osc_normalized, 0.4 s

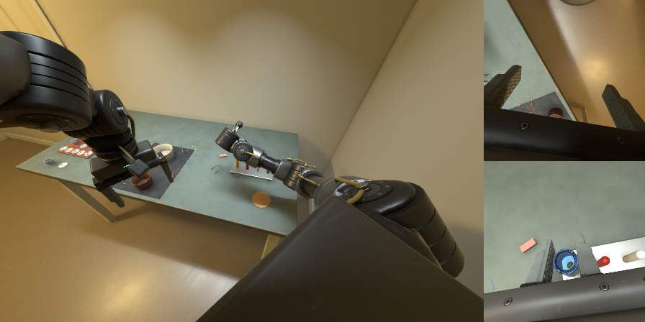R 643 -431 155, 43 -56 -71, -79 -62 1, 28. L 458 -6 344, 0 0 -100, 0 100 0, 110. Camera 115 -50 684, 57 -44 -70, -61 -79 0

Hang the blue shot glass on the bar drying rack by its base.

[0.001, 0.004, -0.040, -0.007, -0.009, 0.001, 0.63, 0.000, 0.000, 0.000, 0.000, 0.000, 0.000, -1.00]
